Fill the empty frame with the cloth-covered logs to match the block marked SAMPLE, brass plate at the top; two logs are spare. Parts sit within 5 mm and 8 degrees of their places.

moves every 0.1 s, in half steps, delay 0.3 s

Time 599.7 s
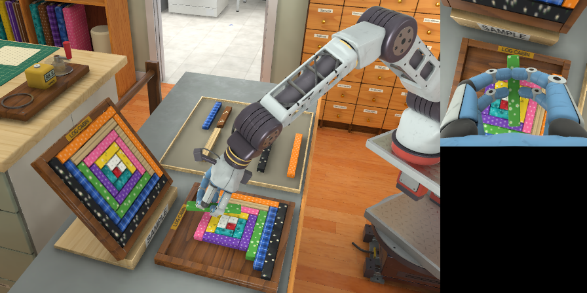C535 R491668427456590505512500599000t518491630i518504630m482516631r482484631e591585474

R504514468499510502500
R500508488
R499508493
hold
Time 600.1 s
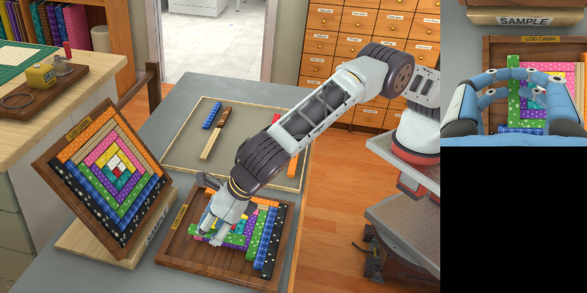C535 R492671412458590512527500596000t518491630i518504630m482516631r482484631e589596466

hold
hold
hold
hold
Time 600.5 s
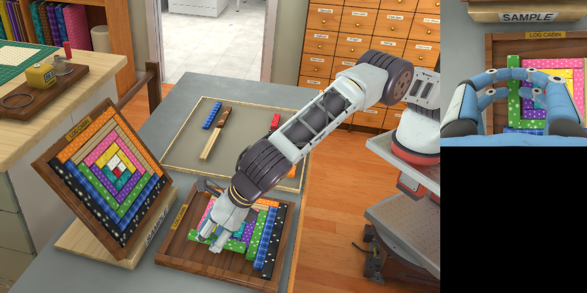C535 R492672410458590512528501596000t518491630i518504630m482516631r482484631e589599464

R500512504499502497500
R501524507500502496500
R501528507500500496500
R503522504
R503516504
R504510502
